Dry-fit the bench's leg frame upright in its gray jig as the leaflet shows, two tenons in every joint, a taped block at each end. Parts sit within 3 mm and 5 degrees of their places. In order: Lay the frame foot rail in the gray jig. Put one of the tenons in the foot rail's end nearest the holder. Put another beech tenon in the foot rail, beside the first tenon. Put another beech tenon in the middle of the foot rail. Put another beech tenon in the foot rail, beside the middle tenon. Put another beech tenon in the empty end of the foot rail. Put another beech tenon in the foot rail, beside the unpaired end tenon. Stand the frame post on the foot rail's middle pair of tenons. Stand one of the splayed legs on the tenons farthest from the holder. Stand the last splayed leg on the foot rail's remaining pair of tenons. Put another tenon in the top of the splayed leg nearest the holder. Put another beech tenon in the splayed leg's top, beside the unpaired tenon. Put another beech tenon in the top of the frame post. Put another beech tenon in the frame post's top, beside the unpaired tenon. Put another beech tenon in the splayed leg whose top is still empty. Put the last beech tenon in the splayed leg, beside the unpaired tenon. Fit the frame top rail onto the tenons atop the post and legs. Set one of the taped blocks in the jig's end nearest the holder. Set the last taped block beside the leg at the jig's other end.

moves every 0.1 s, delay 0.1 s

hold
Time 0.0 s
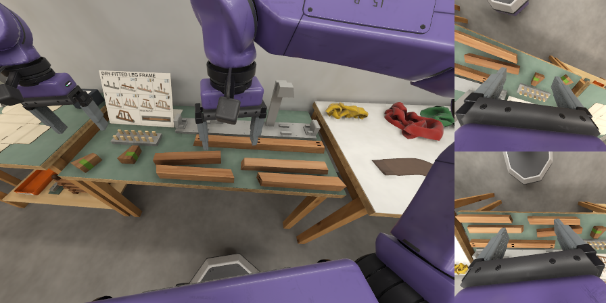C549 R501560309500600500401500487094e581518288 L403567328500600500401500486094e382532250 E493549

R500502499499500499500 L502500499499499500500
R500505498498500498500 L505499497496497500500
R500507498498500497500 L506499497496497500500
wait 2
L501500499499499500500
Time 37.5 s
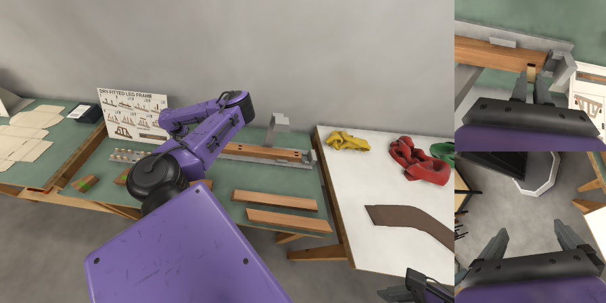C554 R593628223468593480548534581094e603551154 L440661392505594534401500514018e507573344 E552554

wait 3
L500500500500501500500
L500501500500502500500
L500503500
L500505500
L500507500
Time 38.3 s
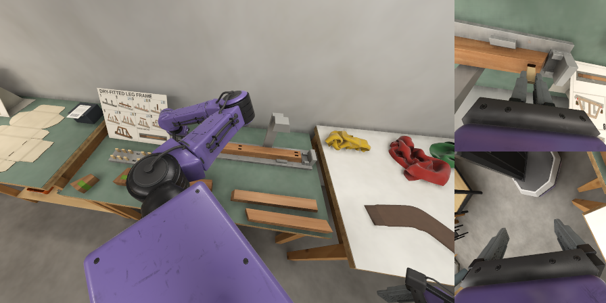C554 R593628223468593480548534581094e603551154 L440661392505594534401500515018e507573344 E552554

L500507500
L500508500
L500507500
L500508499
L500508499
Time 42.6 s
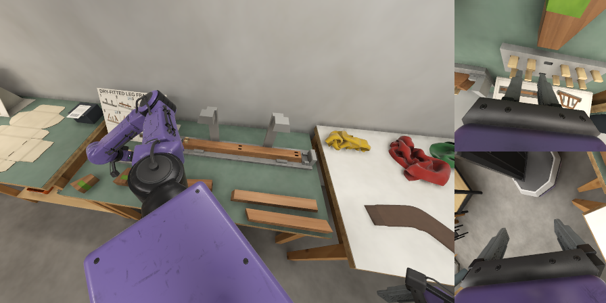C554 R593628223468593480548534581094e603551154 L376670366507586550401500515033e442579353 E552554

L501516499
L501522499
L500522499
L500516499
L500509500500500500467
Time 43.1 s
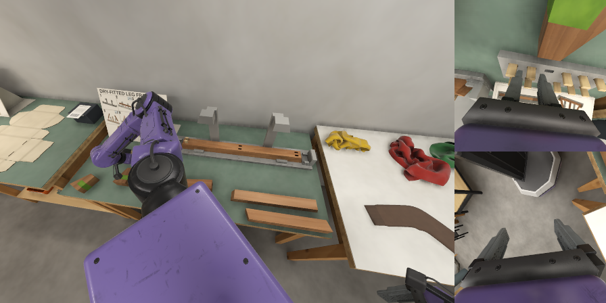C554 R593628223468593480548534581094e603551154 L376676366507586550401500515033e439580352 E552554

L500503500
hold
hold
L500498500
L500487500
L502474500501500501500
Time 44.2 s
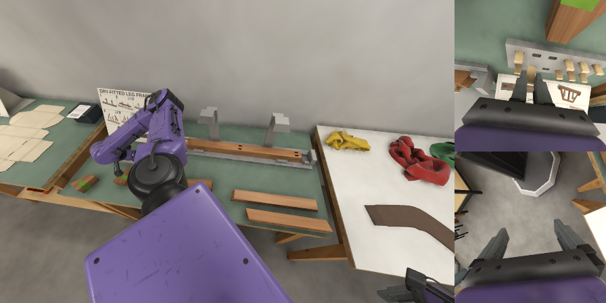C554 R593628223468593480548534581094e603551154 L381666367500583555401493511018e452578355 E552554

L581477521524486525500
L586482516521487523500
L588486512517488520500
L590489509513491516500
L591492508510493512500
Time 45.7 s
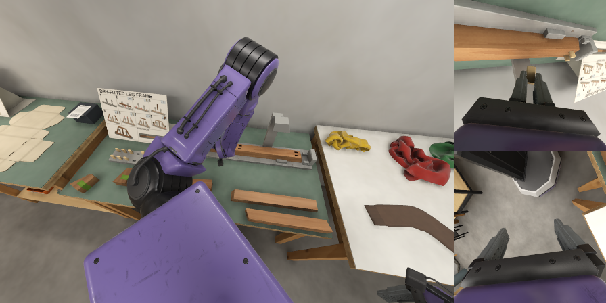C554 R593628223468593480548534581094e603551155 L484654383471565570406467492018e510536329 E552554

L583506508479513477500
L568511507481512479500
L545518506487509485500
L525521504492505491500
L509518502
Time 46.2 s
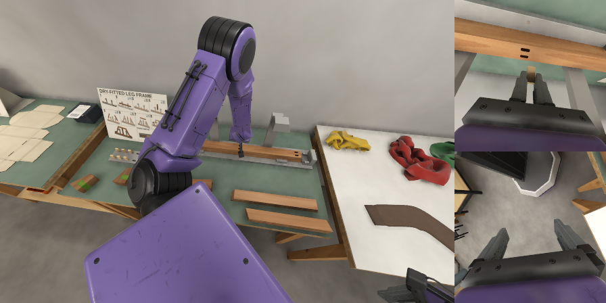C554 R593628223468593480548534581094e603551154 L515656385503585552401496512018e498530334 E552554

hold
hold
hold
hold
hold
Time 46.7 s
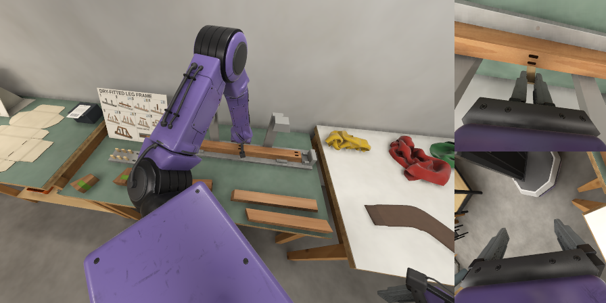C554 R593628223468593480548534581094e603551154 L518660386507587549401500514018e496533338 E552554

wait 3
L500501500
L501503500500501500500
L501505500
L500506500
L500507500
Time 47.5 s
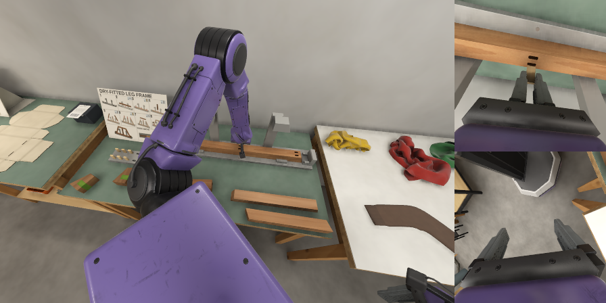C554 R593628223468593480548534581094e603551154 L518662386507587549401499515018e496534338 E552554

L500507500
L500508499
L500508500
L500508500
L500508500
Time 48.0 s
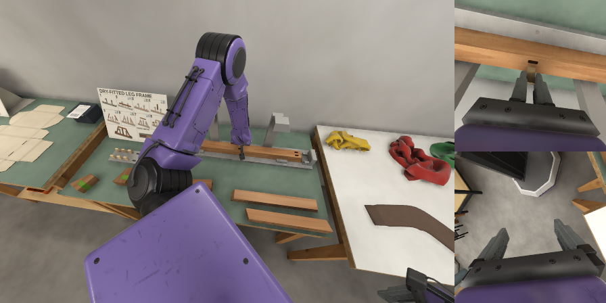C554 R593628223468593480548534581094e603551154 L518665386507587549401500515018e496537340 E552554

L500508500
L500508500
L500508500
hold
hold
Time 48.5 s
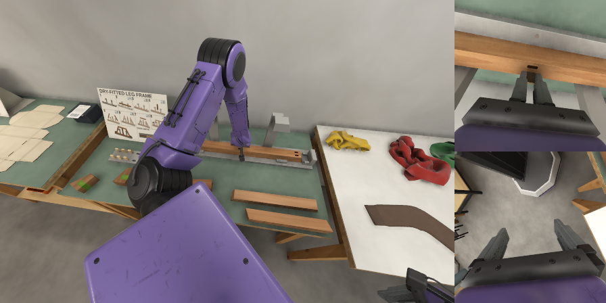C554 R593628223468593480548534581094e603551154 L518668386507587549401500515018e496539342 E552554

hold
hold
L500500500500500500514
hold
hold
hold
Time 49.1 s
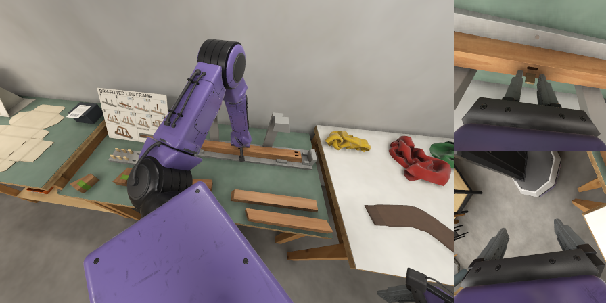C554 R593628223468593480548534581094e603551154 L518668386507587549401500515032e496540342 E552554

L500497500
L500486500
L497475500501500500500
L488469500504501500500
L473471499507502501500
L451481499511502502500
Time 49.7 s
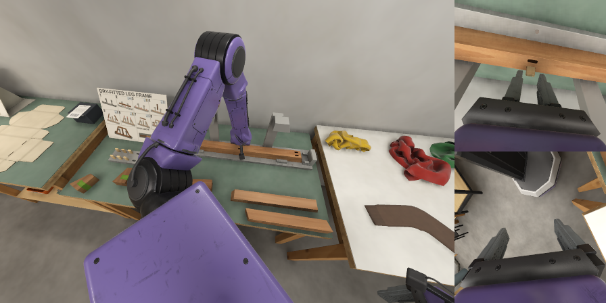C554 R593628223468593480548534581094e603551154 L517662386507586550401499515032e495535339 E552554

L433491497514503502500
L421500494514503502500
L416505491513503501500e447511521
L414507488511502501500e449514518
L413507487508502500500e452515514
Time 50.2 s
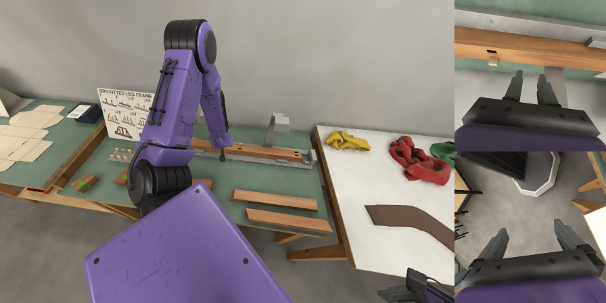C554 R593628223468593480548534581094e603551154 L493658385507577563402494519032e478532344 E552554

L413507487505501500500e456513510
L412506487e459511506
L412505488
L411504488498499501500
L412503490496499501500
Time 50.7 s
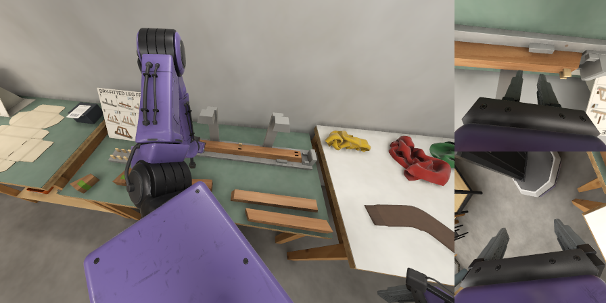C554 R593628223468593480548534581094e603551154 L459661380508573568402492520032e461537348 E552554

L411502491494499501500
L411502493492499500500
L410501494489498500500
L410501495487498500500
L410501497485497501500
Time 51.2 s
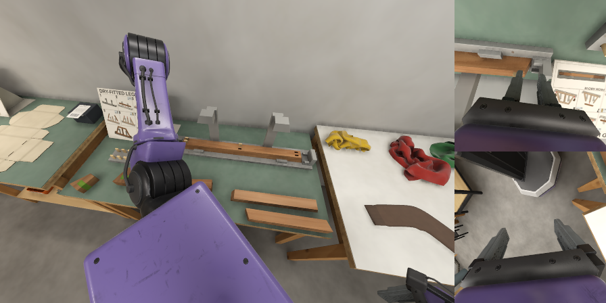C554 R593628223468593480548534581094e603551154 L425662377507578563402494519032e451541348 E552554

L411502499483497501500
L412505500482497500500
L418509502482497500500
L429514503483497500500
L451520503487497501500
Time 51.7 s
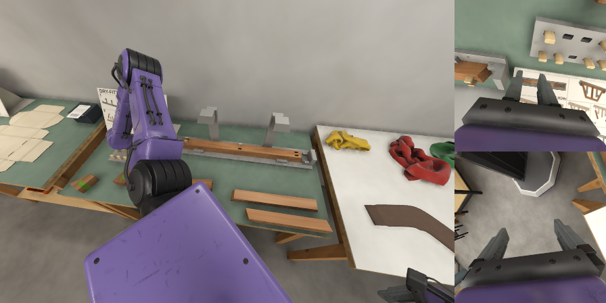C554 R593628223468593480548534581094e603551154 L391663377506589545401499517032e442550350 E552554

L471521502
L487516501
hold
hold
hold
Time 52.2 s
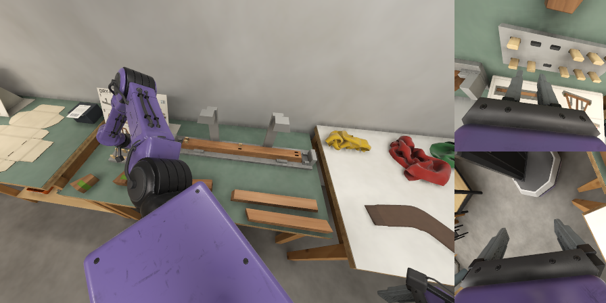C554 R593628223468593480548534581094e603551154 L378670377505594534401500515032e435560349 E552554

hold
hold
hold
L501508500e492502497
L501515500500500499500
L501522500
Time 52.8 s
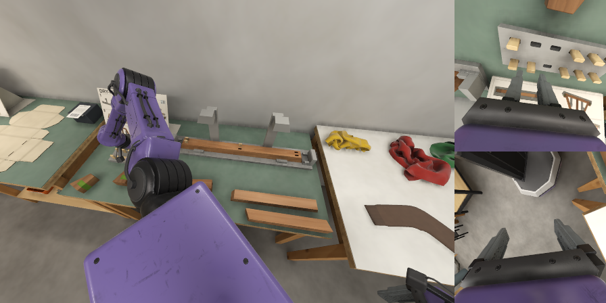C554 R593628223468593480548534581094e603551154 L378671378505594535401500514032e434560349 E552554

L500522500
L500516500
L500509500500500500468
hold
hold
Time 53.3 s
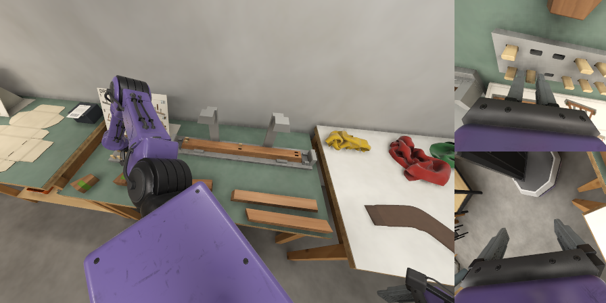C554 R593628223468593480548534581094e603551154 L378678378506594535401501515017e430564347 E552554

hold
L500498500
L500487500
L502474500
L510461499
L522455497500498499500
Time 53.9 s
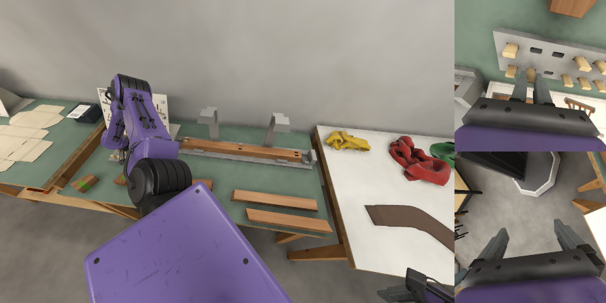C554 R593628223468593480548534581094e603551154 L378675378505594535401500514018e432562348 E552554

L544459494501497497500
L565467491502495495500e545455502
L582479489502495494500e546454497
L590489487502495494500e543456493
L594497486501496495500
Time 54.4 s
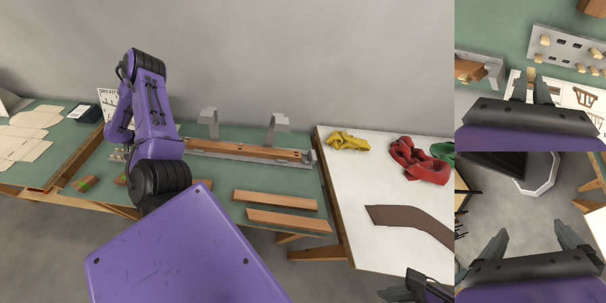C554 R593628223468593480548534581094e603551154 L395660376507593537401503510018e447547350 E552554

L595503487501497496500
L595506488500498497500
L595507490
L595506493
L595504495
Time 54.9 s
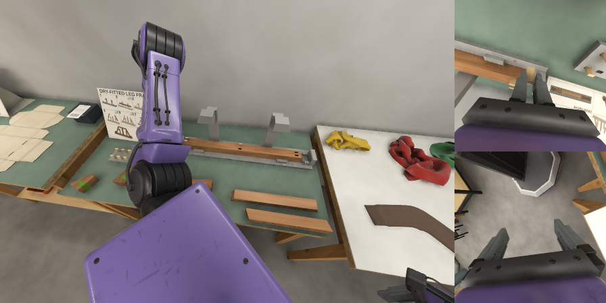C554 R593628223468593480548534581094e603551154 L431661372509592539400508505018e464535347 E552554

L594502497499501501500
L594499500499502501500
L593497503498502502500
L593494506498503502500
L592491509498504503500
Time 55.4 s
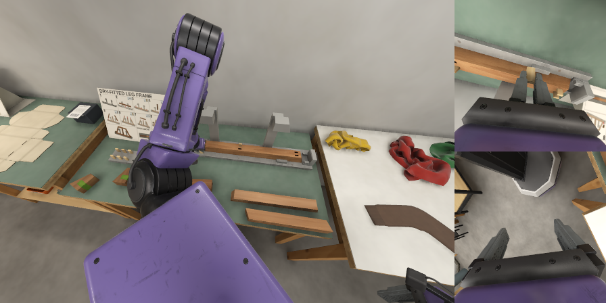C554 R593628223468593480548534581094e603551154 L467661372508592538400506506018e487531340 E552554

L591488512498504503500
L588487515498504503500
L582487516498504503500
L571492515498504503500
L557499513
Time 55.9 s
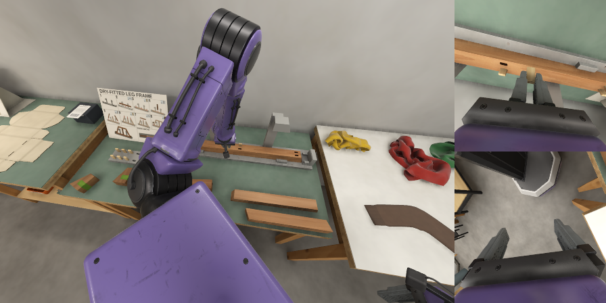C554 R593628223468593480548534581094e603551155 L502657377506593535401502511018e501527329 E552554

L538509509499502501500
L521516505
L509514503500501500500
L503509501
hold
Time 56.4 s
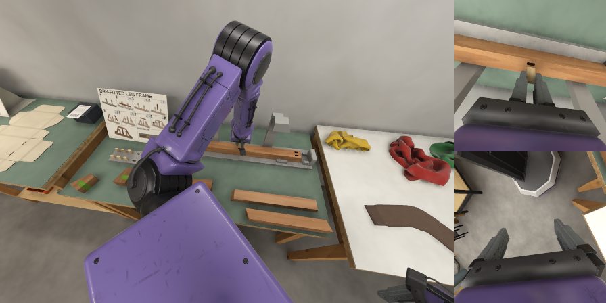C554 R593628223468593480548534581094e603551154 L517660380505594534401500514018e506531329 E552554

hold
hold
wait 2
L500501500500501500500
L500502500500502501500
L500503500
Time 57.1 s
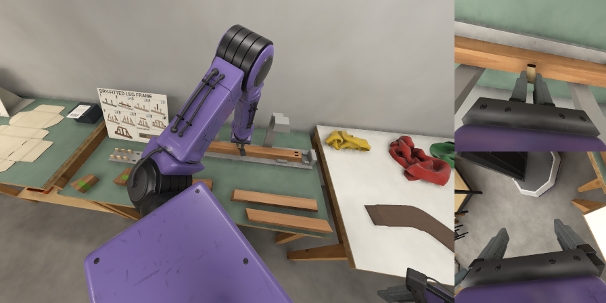C554 R593628223468593480548534581094e603551154 L517661381505594534401500514018e507532329 E552554

L500505501
L500507500
L500508500
L500508500
L500507500
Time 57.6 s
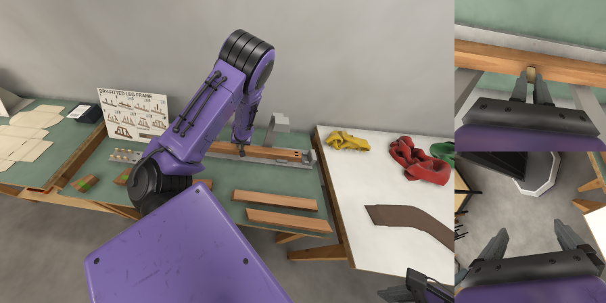C554 R593628223468593480548534581094e603551154 L517663381505594534401499516018e508534329 E552554

L500508500
L500509500
L500510500
L500510500
L500510500
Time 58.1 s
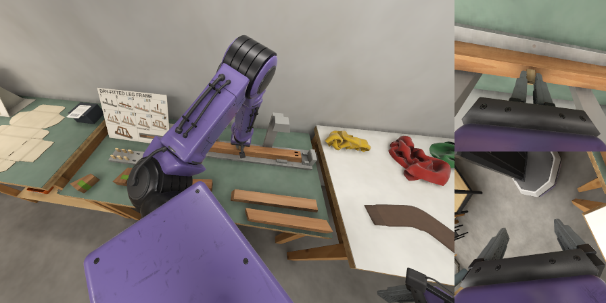C554 R593628223468593480548534581094e603551155 L517666381505594534401499516018e510536330 E552554

L500510500
hold
hold
hold
hold
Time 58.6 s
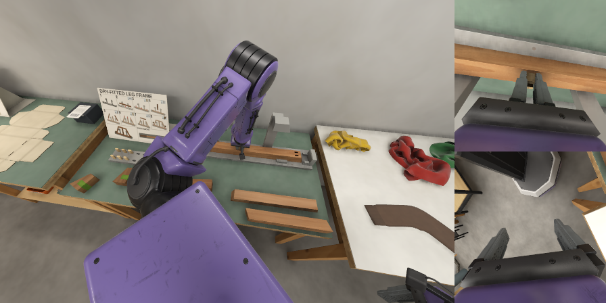C554 R593628223468593480548534581094e603551154 L517668381505594534401499516018e511539330 E552554

hold
L500501500500500500515
hold
hold
L500500500
L500493500
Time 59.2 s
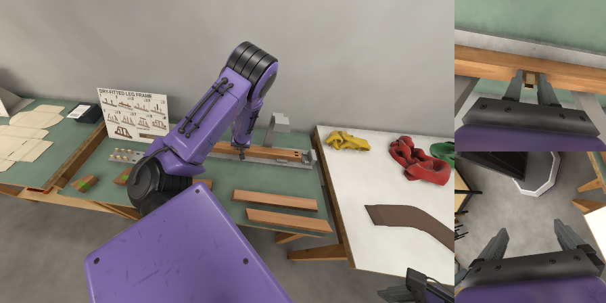C554 R593628223468593480548534581094e603551154 L517669381505594534401499516033e511539330 E552554

L500482500
L494473498
L483472495
L464479490
L443491486501500500500
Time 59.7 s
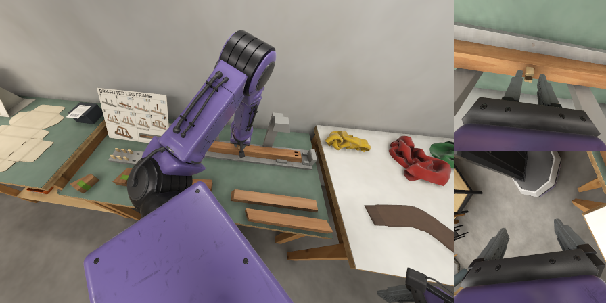C554 R593628223468593480548534581094e603551154 L516662380505594534401499516033e508533329 E552554

L426501483e487495507
L416509482501500500500e489505514
L412512482502500500500e486513521
L411513483e481518528
L410512485503500500500e473522533
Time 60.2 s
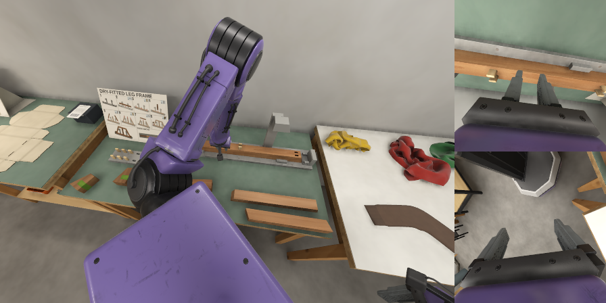C554 R593628223468593480548534581094e603551154 L489662375505593535401499516033e502531332 E552554

L409510487503500500500e465523536
L408508489503500500500
L408505490504499500500
L407503491504499500500
L407500492505499500500
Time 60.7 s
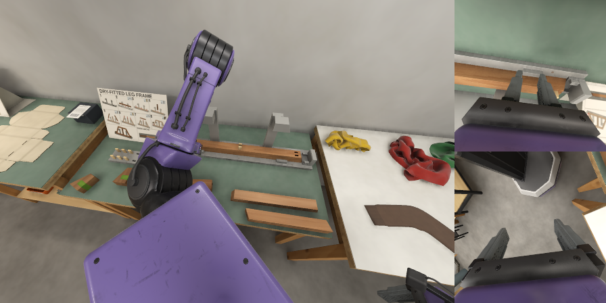C554 R593628223468593480548534581094e603551154 L454666370506592539401499516033e488540345 E552554

L407497493505500500500
L408495494505500500500
L408494493505500500500
L408494493505499499500
L410497493505499499500
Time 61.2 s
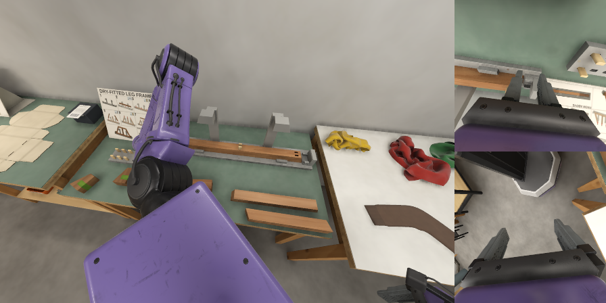C554 R593628223468593480548534581094e603551154 L419665367506589545401499516033e465549353 E552554

L416501493504499499500
L432509494503500500500
L454517495502500500500
L475519497
L489514499
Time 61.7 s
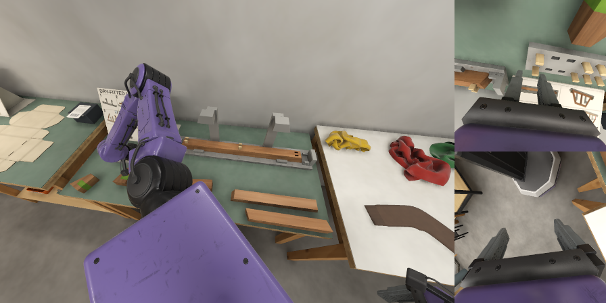C554 R593628223468593480548534581094e603551154 L389666365508587549401500516033e443560352 E552554

hold
hold
hold
hold
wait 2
L501508500501500500500
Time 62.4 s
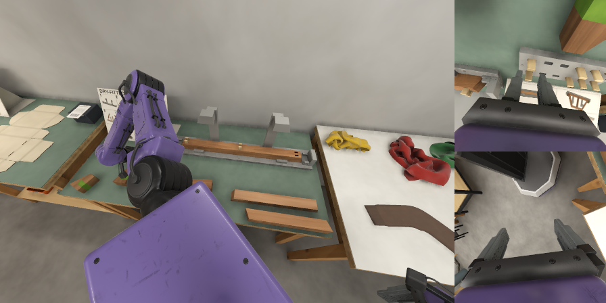C554 R593628223468593480548534581094e603551154 L386670364507586550401500515033e439563351 E552554

L500515499
L500522499501499500500
L500522500
L500517500
L500509500500500500467
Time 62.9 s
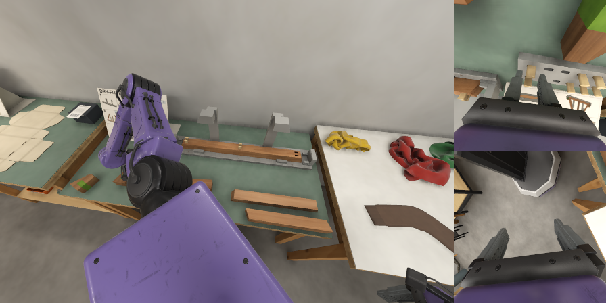C554 R593628223468593480548534581094e603551154 L386675364507586551401499515033e436565350 E552554

L500503500
hold
hold
L500498500
L500487500
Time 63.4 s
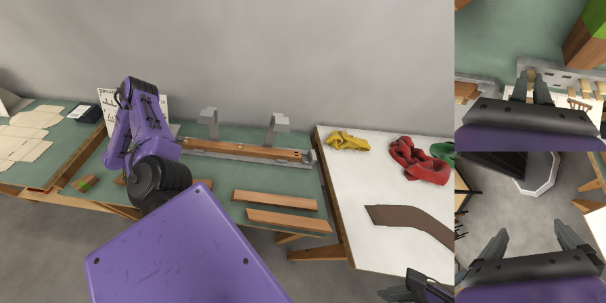C554 R593628223468593480548534581094e603551154 L386678364507586551401499515018e434566350 E552554

L501475500
L506468503502499502500e523482507
L515469507504498505500e528478507
L534480513508496510500
L554492516511494515500
